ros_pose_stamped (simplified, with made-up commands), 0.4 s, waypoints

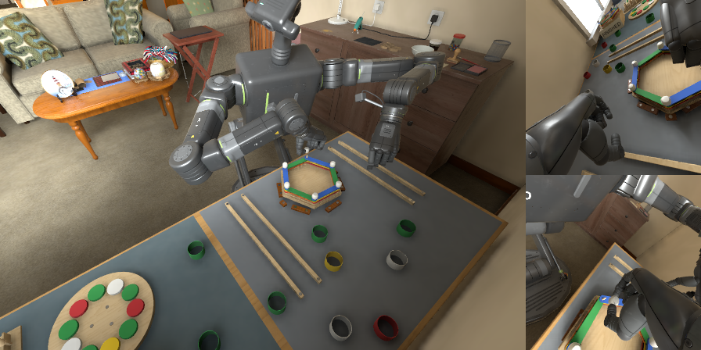R 348 7 79, 0 0 -100, -35 94 0, 5, tips 18 32 107, 18 60 108, 7 45 62, -10 43 56, -22 42 51. L 480 164 93, 0 0 -100, -73 68 0, 16, tips 17 -25 106, 17 -69 108, 6 -43 74, -10 -40 66, -21 -39 60. Base. Camera 940 -333 637, -68 20 -70, 31 95 -3
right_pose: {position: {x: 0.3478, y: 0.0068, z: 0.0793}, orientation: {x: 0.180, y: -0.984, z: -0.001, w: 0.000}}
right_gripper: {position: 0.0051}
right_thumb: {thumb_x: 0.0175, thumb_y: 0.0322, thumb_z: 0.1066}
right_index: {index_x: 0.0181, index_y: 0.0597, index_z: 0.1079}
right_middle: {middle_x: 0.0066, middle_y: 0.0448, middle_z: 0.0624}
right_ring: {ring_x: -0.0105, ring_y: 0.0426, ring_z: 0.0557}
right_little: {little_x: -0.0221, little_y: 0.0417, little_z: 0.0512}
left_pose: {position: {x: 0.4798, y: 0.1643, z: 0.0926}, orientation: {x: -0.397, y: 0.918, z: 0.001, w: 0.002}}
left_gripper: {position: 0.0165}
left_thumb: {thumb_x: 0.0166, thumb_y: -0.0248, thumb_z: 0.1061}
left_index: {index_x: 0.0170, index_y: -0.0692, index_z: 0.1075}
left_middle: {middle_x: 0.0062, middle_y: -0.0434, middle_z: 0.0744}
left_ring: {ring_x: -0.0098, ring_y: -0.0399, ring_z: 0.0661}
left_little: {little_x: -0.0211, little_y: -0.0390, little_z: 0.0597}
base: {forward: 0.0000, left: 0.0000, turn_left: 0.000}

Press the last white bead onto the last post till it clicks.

right_pose: {position: {x: 0.3400, y: 0.0170, z: 0.0624}, orientation: {x: 0.176, y: -0.984, z: -0.001, w: 0.001}}
right_gripper: {position: 0.0000}
right_thumb: {thumb_x: 0.0176, thumb_y: 0.0375, thumb_z: 0.1042}
right_index: {index_x: 0.0191, index_y: 0.0518, index_z: 0.1039}
right_ring: {ring_x: -0.0107, ring_y: 0.0429, ring_z: 0.0553}
right_little: {little_x: -0.0215, little_y: 0.0410, little_z: 0.0514}
left_pose: {position: {x: 0.4799, y: 0.1644, z: 0.0924}, orientation: {x: -0.397, y: 0.918, z: 0.001, w: 0.001}}
left_gripper: {position: 0.0172}
left_thumb: {thumb_x: 0.0163, thumb_y: -0.0244, thumb_z: 0.1058}
left_index: {index_x: 0.0169, index_y: -0.0692, index_z: 0.1075}
left_middle: {middle_x: 0.0063, middle_y: -0.0434, middle_z: 0.0741}
left_ring: {ring_x: -0.0099, ring_y: -0.0399, ring_z: 0.0658}
left_little: {little_x: -0.0208, little_y: -0.0389, little_z: 0.0598}
base: {forward: 0.0000, left: 0.0001, turn_left: 0.000}
